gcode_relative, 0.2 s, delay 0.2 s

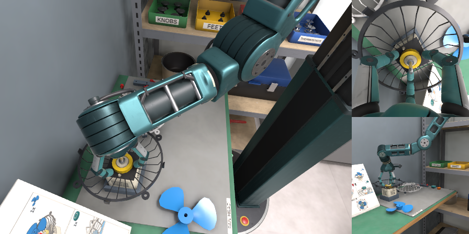R 473 198 115, -1 0 -100, -36 93 1, 59, tips 0 -38 153, 33 19 153, -32 19 153. Base. Camera 373 426 578, -6 -63 -77, -100 0 8

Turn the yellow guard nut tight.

G91 G1 X-0.4 Y0.0 Z0.5 A-0.1 B-0.1 C24.1 S59.6
